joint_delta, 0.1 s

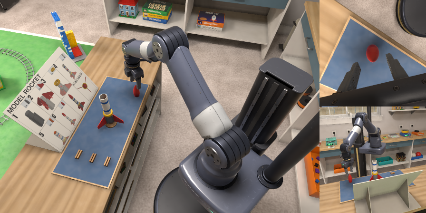R joints 97 63 56 0 61 -90, -13 -586 107, 0 0 -100, 12 99 0, 56. Torso joints 553. Base. Camera 445 115 970, -41 -46 -79, -75 67 0

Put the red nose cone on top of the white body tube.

R500523498500480500493 B500500500
